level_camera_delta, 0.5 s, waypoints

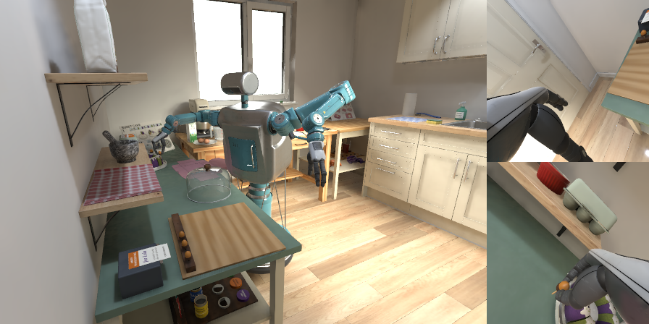R -561 411 1578, 0 100 0, -92 0 -40, 6, tips 16 32 125, 15 61 126, 7 45 62. L 264 345 888, 0 100 0, -4 0 100, 96, tips 15 12 123, 21 -106 124, 4 -106 125. Base. Camera 556, -1 30 95, 100 2 0

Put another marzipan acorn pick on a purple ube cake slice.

R358500594501529500494t500510497i502490497m500500500 L500500500500500500500 B500500500
